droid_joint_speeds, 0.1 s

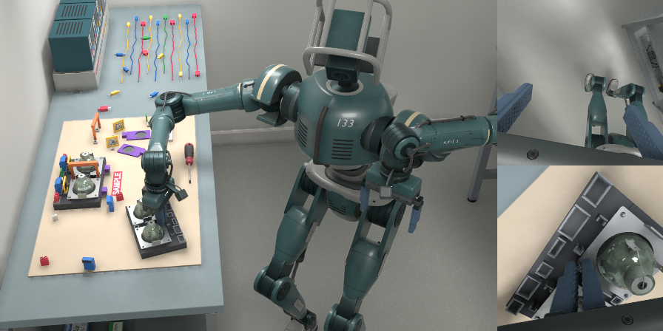R joints 71 57 -70 97 -100 95 -68, 474 -309 51, 0 0 -100, 96 28 0, 7. L joints -13 128 36 105 131 -96 33, 365 316 323, 0 0 -100, 0 -100 0, 110. Torso joints 368. Base. Camera 1443 740 1339, -63 -48 -61, -60 80 -1

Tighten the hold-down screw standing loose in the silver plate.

[-0.08, -0.02, 0.11, -0.01, -0.03, 0.05, 2.02, 1.00, 0.00, 0.01, 0.00, -0.01, 0.01, 0.00, 0.00, 0.00, -0.002, 0.000, 0.000, 0.00]
